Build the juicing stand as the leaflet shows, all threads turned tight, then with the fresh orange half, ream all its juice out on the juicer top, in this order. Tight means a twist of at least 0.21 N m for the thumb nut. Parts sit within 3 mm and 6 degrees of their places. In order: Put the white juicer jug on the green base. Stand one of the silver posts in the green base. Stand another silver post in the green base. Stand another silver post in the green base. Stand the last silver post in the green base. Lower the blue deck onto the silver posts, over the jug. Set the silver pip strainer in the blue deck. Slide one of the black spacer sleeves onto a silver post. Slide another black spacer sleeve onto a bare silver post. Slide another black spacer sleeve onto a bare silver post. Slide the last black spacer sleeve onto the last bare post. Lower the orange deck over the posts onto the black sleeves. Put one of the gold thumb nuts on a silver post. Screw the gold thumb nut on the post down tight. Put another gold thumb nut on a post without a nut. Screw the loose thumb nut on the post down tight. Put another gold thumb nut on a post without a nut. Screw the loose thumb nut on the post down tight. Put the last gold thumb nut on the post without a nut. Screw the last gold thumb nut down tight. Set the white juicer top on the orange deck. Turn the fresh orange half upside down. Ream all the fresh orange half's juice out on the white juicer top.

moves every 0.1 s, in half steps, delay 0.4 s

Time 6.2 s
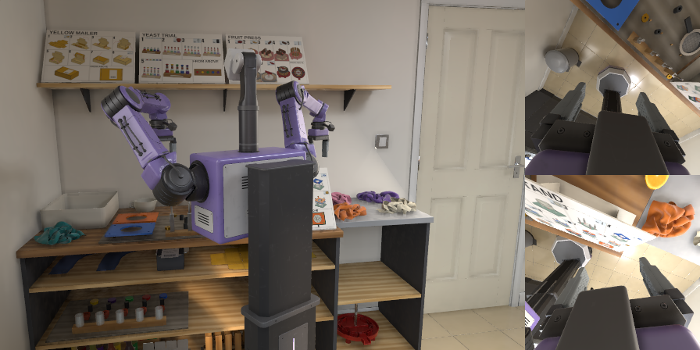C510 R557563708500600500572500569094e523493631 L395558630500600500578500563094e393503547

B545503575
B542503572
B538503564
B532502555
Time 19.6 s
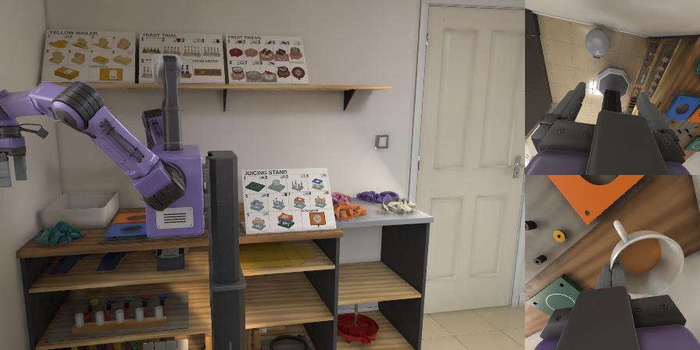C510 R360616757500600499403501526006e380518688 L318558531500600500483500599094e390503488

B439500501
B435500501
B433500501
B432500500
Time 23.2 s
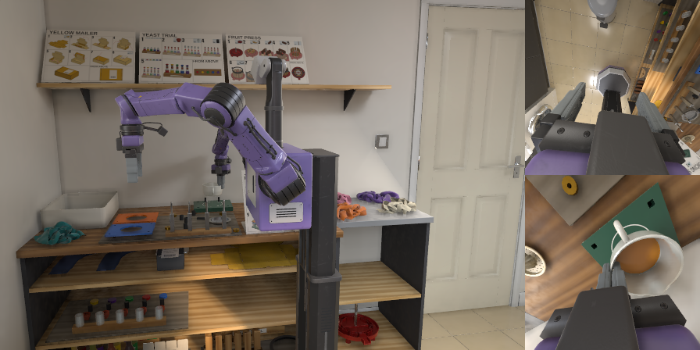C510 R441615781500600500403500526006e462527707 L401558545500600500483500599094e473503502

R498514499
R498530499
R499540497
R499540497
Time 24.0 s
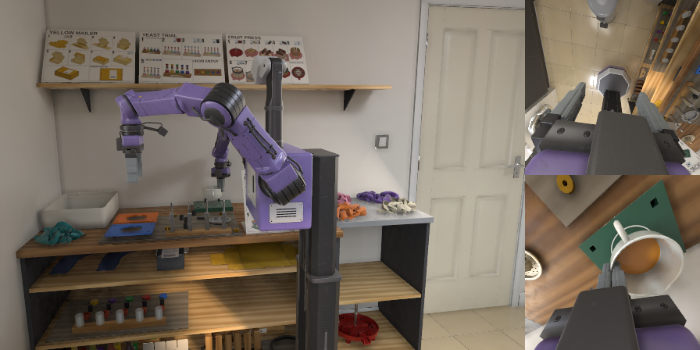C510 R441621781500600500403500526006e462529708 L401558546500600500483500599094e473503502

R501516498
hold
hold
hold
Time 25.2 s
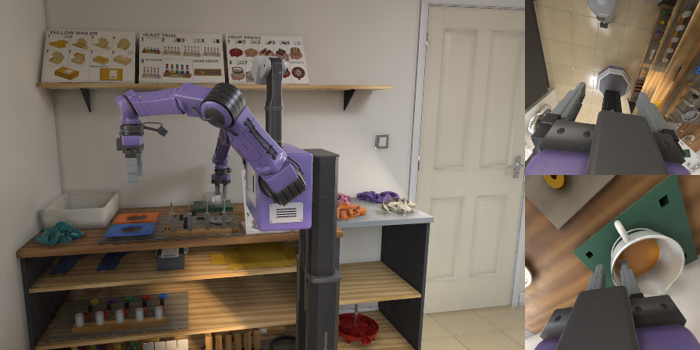C510 R441629781500600500403500525030e462534710 L401558545500600500483500599094e473503502

R493436474497498501500
R490432444496496500500
R483442413491492501500
R480458395489488500500e485424440
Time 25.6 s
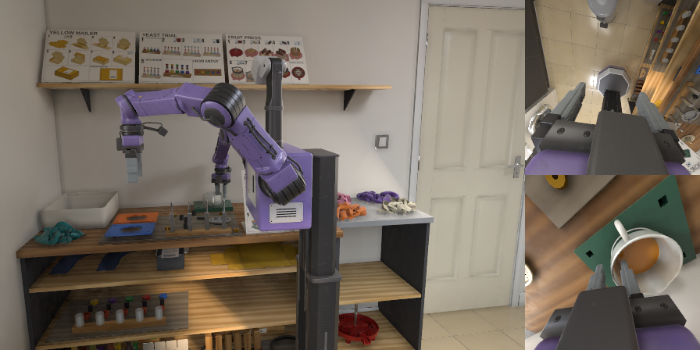C510 R441628781500600500403500525030e462534710 L401558546500600500483500599094e473503502

R478472383487486499500
R477478381487486499500
R476478378487486499500
R476478378487486501505
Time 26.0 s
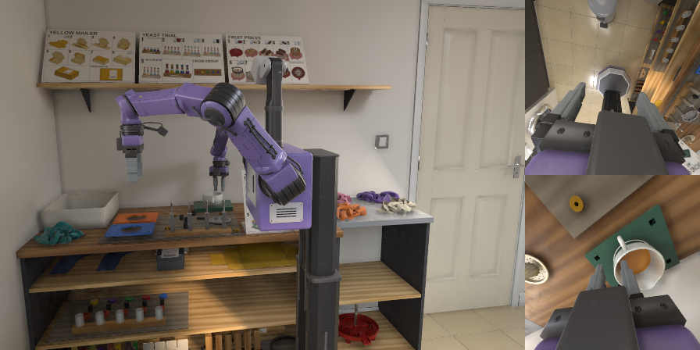C510 R439616771499600498403500522030e461522703 L401558545500600500483500599094e473503502

R478476377487486501500e503450439
R478476377487484501508e500454435
R476476376487484499500e489462426
R476478378487486499500e490466427
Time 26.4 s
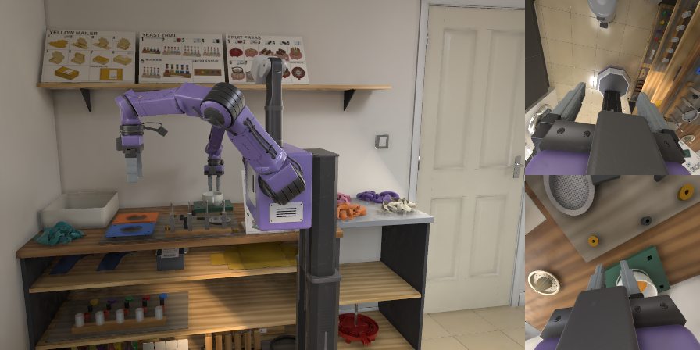C510 R435612753500600492401501515030e459510692 L401558545500600500483500599094e473503502

R476478378487486499500e500468431
R476478378487486501500e510468437
R476478376487486501500e505474433
R478478377487486501500e501478427
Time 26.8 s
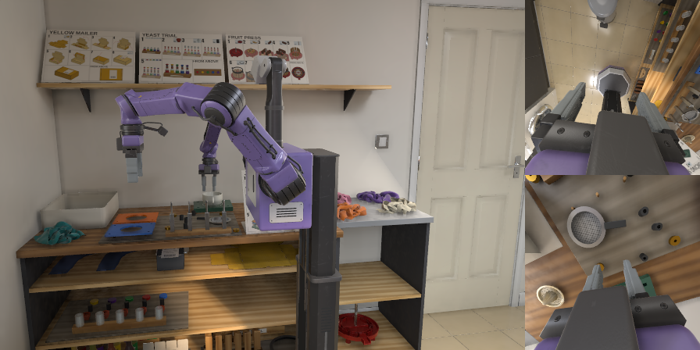C510 R431607729500599484400501505039e459501680 L401558545500600500483500599094e473503502

R478478377487486501500e504482431
R476478378487484501500e505486429
R476480378487486499500e504490426
R477482379487486499500e508490432
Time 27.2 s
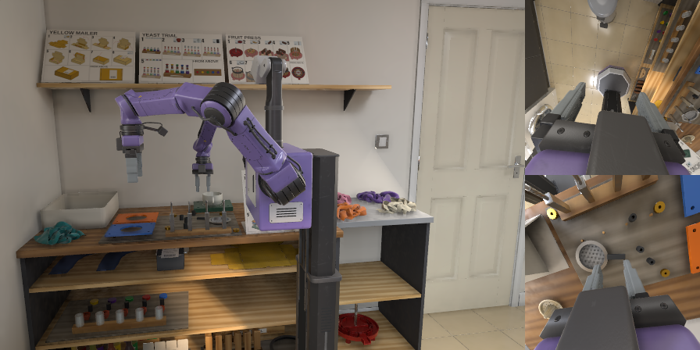C510 R427604711501598479400501498039e460496668 L401558545500600500483500599094e473503502

R477488381489488500500e514492443
R479492386489490500500e516492455
R483502409
R487510435494496498500
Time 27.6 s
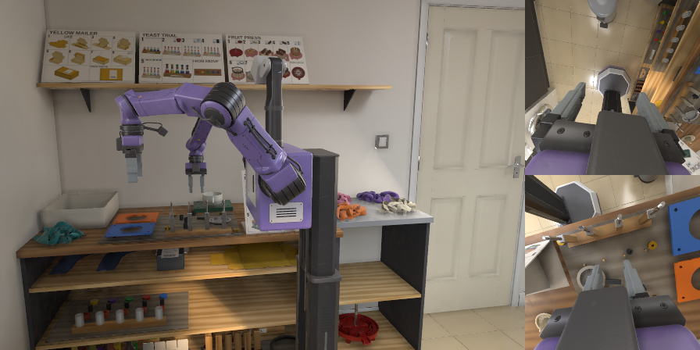C510 R422600687503596471401500488039e460493654 L401558545500600500483500599094e473503502

R493512465496498499500
hold
R500502496
hold
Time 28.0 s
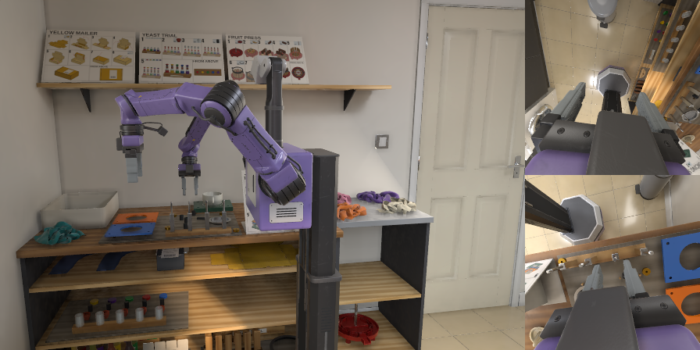C510 R419599668505594467401499483039e463491645 L401558545500600500483500599094e473503502

hold
hold
hold
hold
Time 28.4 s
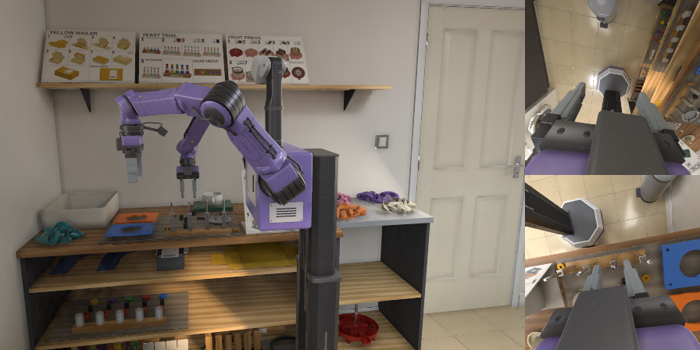C510 R418600665506594466402500482039e462492644 L401558545500600500483500599094e473503502

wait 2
R500520500
R499544502
R499570502e454524523
R500582504e446530526
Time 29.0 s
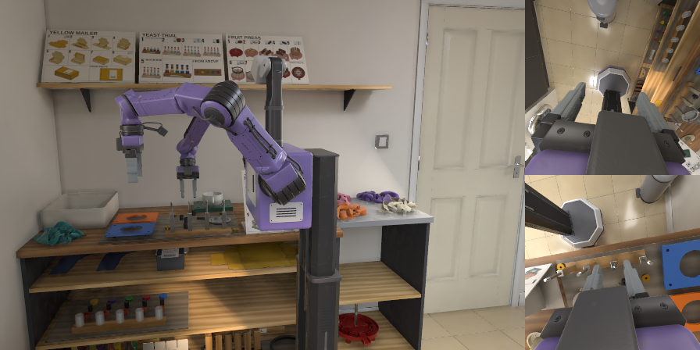C510 R418600665506594466402500482039e462492644 L401558545500600500483500599094e473503502

R501580503e449532525
R502568501
R500554500
R500542500
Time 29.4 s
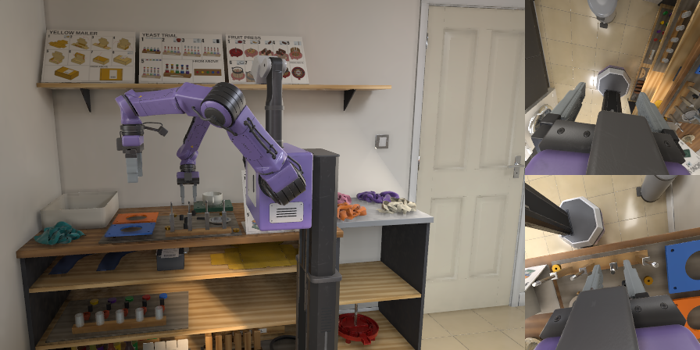C510 R418606665506594466402500482039e458494646 L402558545500600500483500599094e473503502

R500528500
hold
hold
hold
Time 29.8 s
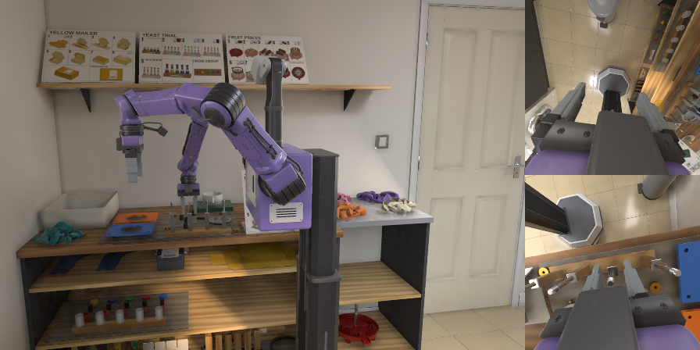C510 R418620666506594466402500482039e450499651 L401558545500600500483500599094e473503502

hold
R500500500500500500460
R500500500
hold
hold
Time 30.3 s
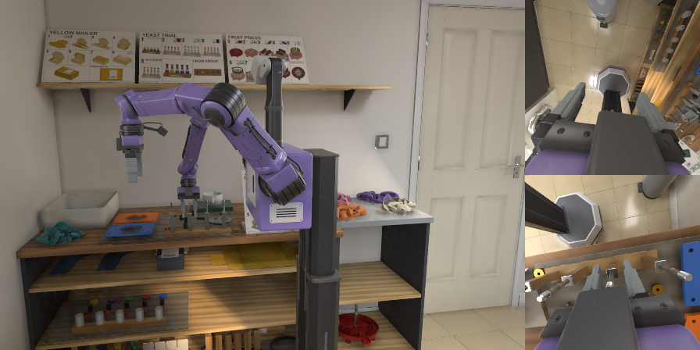C510 R418623666506594466402500482039e448501653 L401558545500600500483500599094e473503502

R500488500
R500466500
R501446507500504500500e532474478
R505438519500510500500e536472480
R507446535500520500500
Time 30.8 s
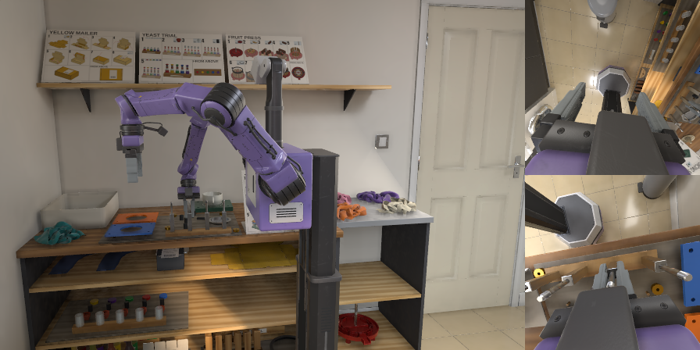C510 R418623666506594466402500482017e448501653 L401558545500600500483500599094e473503502

R510464549500532500500
R510478560500542500500
R511486565500546500500
R512488567500548500500e506498522
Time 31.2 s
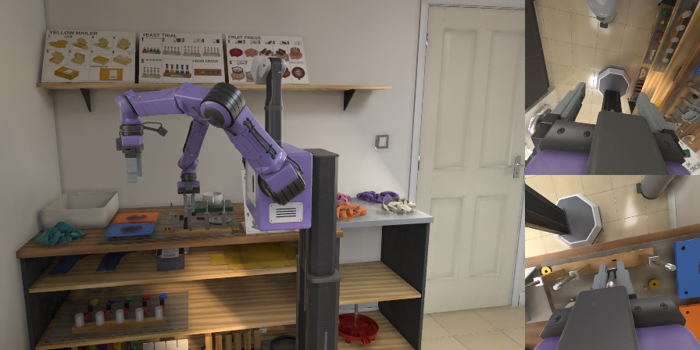C510 R418616667505594466401500485017e452497650 L401558545500600500483500599094e473503502

R513488565500548500500
R513488565500548500500
R511488565500546500500
R513488565501546498500
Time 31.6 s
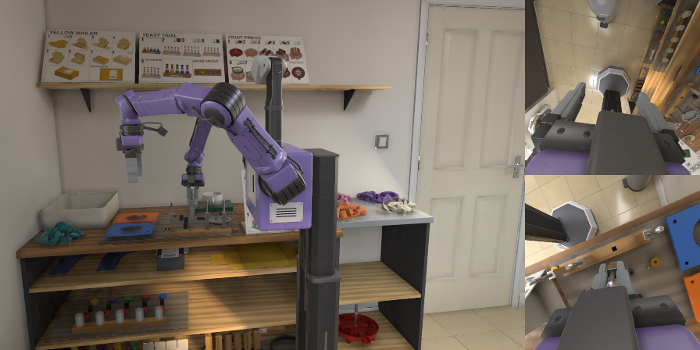C510 R420611677497594466400499507017e456495653 L401558546500600500483500599094e473503502

R512488567503546499500
R513488565502548501500e503502514
R513488565500548500500
R513488565500546500500
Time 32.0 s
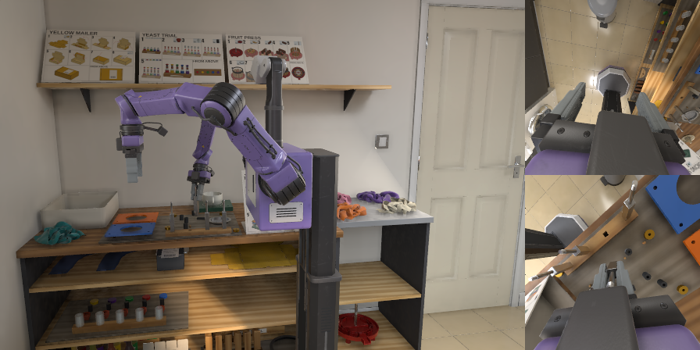C510 R422609687488594467406500533017e457495658 L401558545500600500483500599094e473503502

R513488565500546500500
R513488565500546500500
R513488565500548500500e497506514
R512486567500546500500
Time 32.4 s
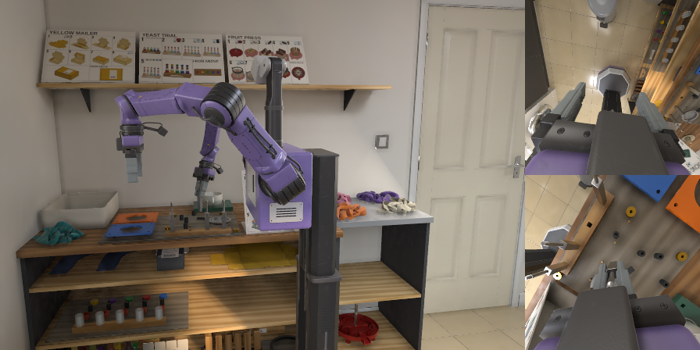C510 R424607699480594472419499558017e458495661 L401558546500600500483500599094e473503502

R513488565503546499500
R513488565503546499500
R514488566502548501500
R513488555500540500500
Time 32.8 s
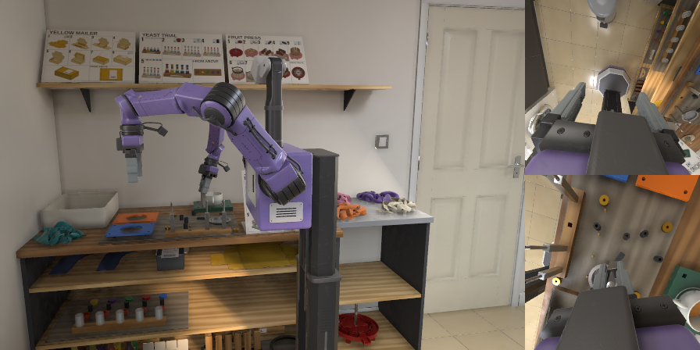C510 R426605712472594480442500581017e459495665 L401558546500600500483500599094e473503502

R508492533
hold
hold
hold
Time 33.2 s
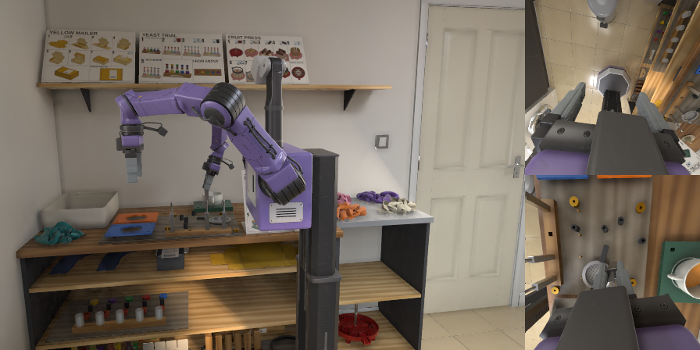C510 R428603722468594488464500593017e458497667 L401558545500600500483500599094e473503502

hold
hold
R506494528500516500500e494506509
R511488558500532500500e490512520
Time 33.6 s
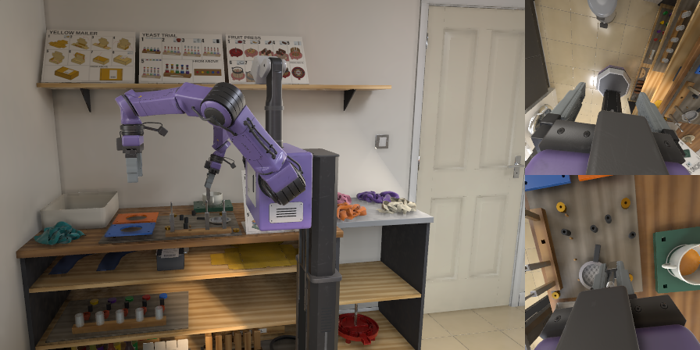C510 R429602728467594492477500597017e458497668 L401558546500600500483500599094e473503502

R516486584500544500500e490516530
R517486591500546500500e491518533
R520486594502546501500e492522536
R521486593502546501500e490524535
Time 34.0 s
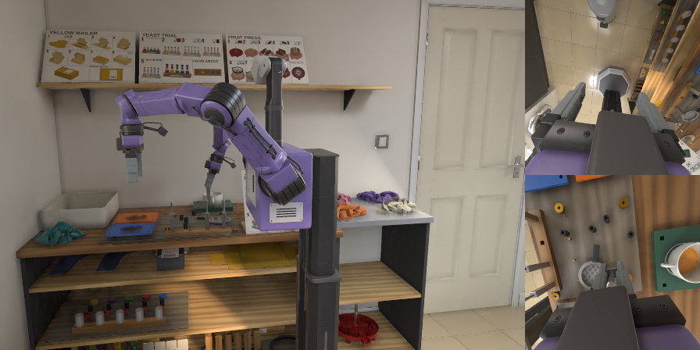C510 R430602731467594494482500598017e458497669 L401558545500600500483500599094e473503502

R519488587502546501500
R517490580502546501500
R516494573502546501500
R514496566502546501500
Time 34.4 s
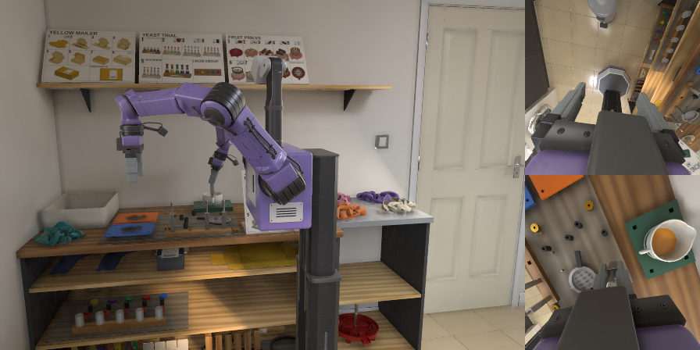C510 R433600747466594503510500600017e456500675 L401558546500600500483500599094e473503502

R513496564500546500500
R514496562500548500500
R514496562500548500500e479532520
R514496562502548501500
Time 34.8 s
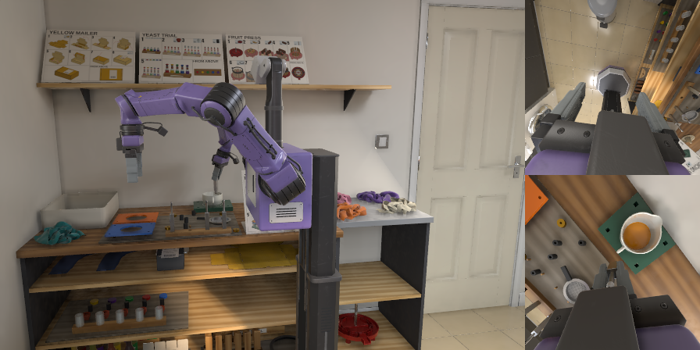C510 R436599760468594512534500594017e454505680 L401558546500600500483500599094e473503502

R514498562502546501500
R514498562502546501500
R515498560500546500500
R516498562500548500500
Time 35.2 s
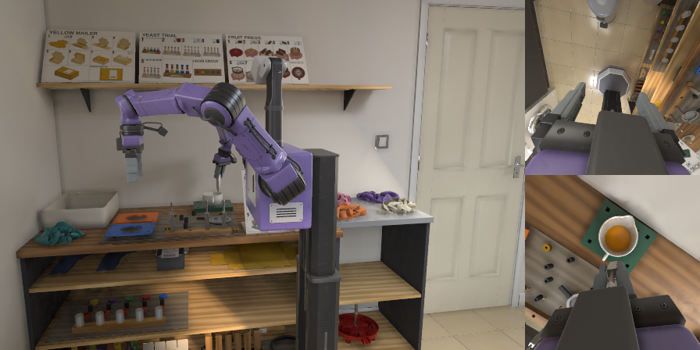C510 R438598771473594520559500580017e452509685 L401558546500600500483500599094e473503502

R515498564503546499500
R516502569503546499500
R518506574502544501500
R518516578502544501500
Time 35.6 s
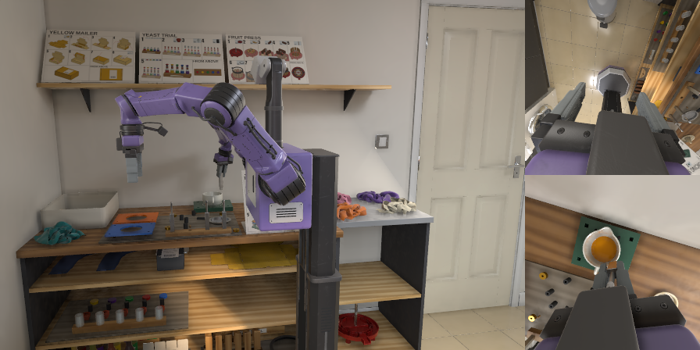C510 R441598783480594527582500557017e449516689 L401558546500600500483500599094e473503502

R516542567502536501500
R513566548500524500500e509572542
R507572526502514501500e501558529
R503562510
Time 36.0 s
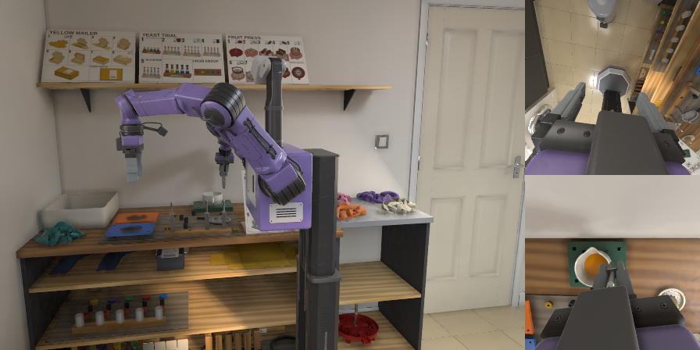C510 R443599796489594532595500532017e449524696 L401558545500600500483500599094e473503502

R500538500
hold
hold
hold
